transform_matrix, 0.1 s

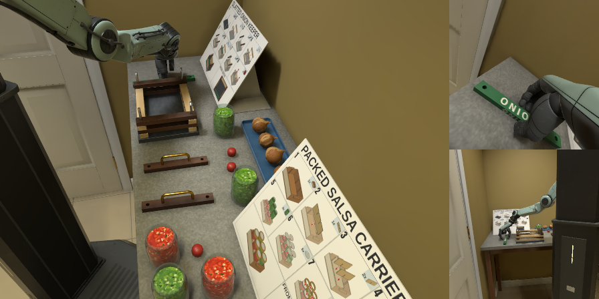R -9 667 19, 0 1 -100, -62 78 0, 35, tips 19 29 148, 31 83 150, 8 84 150, -13 49 80. Base. Camera 674 -303 711, -28 68 -68, 91 40 2
matrix: -0.783 -0.622 0.004 -0.009 -0.622 0.783 0.005 0.667 -0.007 0.002 -1.000 0.019; gripper: 0.035; thumb: 0.019 0.029 0.148; index: 0.031 0.083 0.150; middle: 0.008 0.084 0.150; ring: -0.013 0.049 0.080
base: 0.000 0.000 0.000

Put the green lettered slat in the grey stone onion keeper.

matrix: -0.783 -0.622 0.004 -0.009 -0.622 0.783 0.007 0.667 -0.008 0.003 -1.000 0.018; gripper: 0.031; thumb: 0.020 0.032 0.148; index: 0.031 0.081 0.150; middle: 0.008 0.080 0.150
